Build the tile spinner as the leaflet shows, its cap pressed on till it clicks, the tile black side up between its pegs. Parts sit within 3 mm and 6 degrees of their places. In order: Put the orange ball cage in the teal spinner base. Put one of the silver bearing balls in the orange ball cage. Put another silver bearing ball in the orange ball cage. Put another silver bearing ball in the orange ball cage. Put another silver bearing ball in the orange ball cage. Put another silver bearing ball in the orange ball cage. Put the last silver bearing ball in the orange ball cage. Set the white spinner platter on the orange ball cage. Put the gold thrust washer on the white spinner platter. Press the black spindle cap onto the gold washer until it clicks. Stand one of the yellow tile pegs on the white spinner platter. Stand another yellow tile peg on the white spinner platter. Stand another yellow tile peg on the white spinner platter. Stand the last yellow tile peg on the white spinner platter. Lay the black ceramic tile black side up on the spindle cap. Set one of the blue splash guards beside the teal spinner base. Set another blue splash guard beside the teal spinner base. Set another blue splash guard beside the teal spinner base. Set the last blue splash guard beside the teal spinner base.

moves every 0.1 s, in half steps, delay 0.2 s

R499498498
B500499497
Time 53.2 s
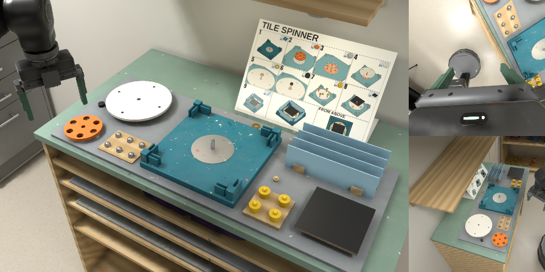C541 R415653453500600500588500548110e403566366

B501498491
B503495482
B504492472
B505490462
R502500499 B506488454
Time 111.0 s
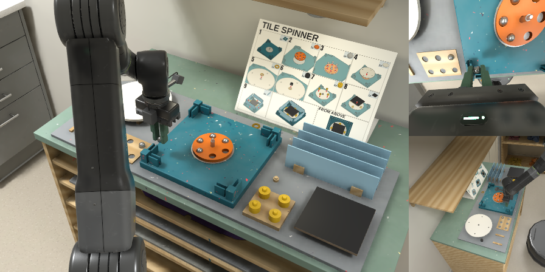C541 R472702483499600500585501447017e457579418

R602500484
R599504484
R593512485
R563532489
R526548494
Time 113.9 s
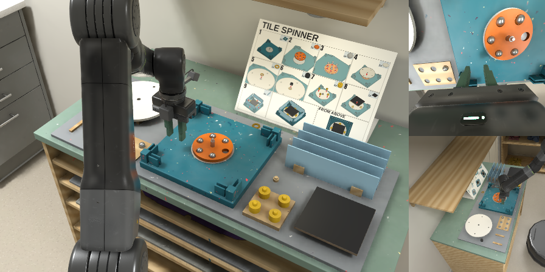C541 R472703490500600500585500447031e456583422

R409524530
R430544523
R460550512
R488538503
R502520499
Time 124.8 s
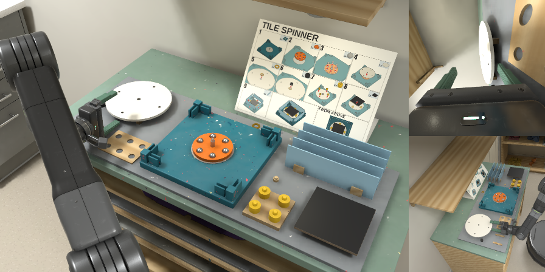C541 R430706528552510584495599491097e414614441

R515498517
R507498508
hold
R502498499
R501498497501500502460
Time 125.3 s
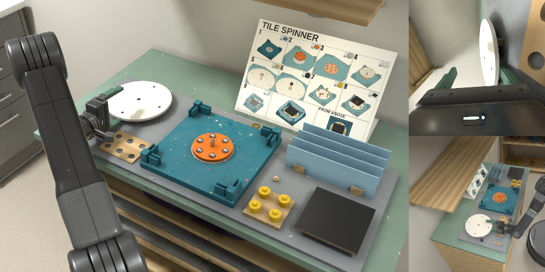C541 R433706533552510584495599491097e416615443

R501498497501500502460
R501498497500500500460
hold
R502496499502500499460
R501496497502500499460
R501498497500500500460
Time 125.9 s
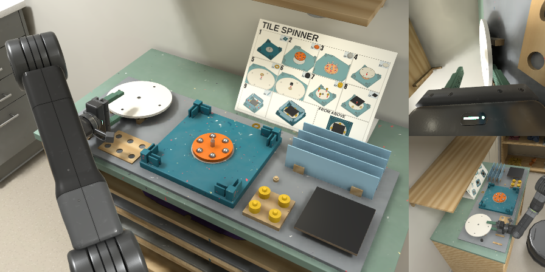C541 R433706533552511584495599491057e416615443

R501498497500500500460
R501496497500500500460
hold
hold
hold
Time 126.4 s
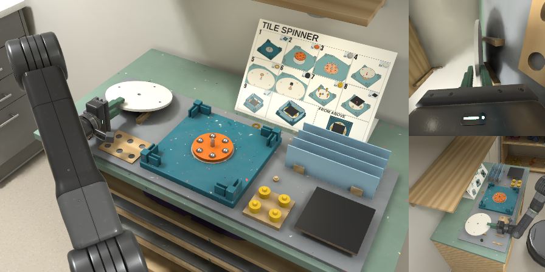C541 R433706533552510585495599491016e416615443

hold
hold
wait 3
R501494497
hold
hold
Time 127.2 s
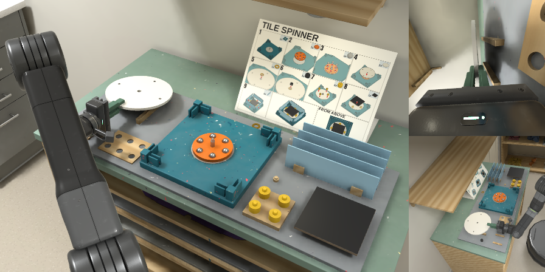C541 R433706533552511584494599490008e416615443

hold
R501476497
R503452494
R519432477
R539428456
R559448438
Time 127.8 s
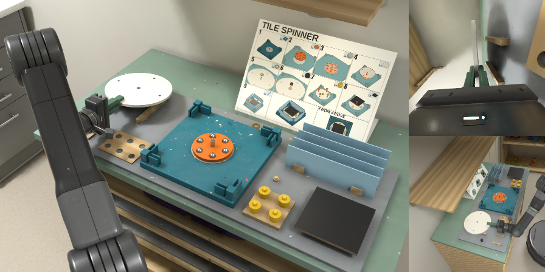C541 R434700532552511584494599490008e419608439

R569478425
R575496419503500498500
R578498419
R578498419
R578498419
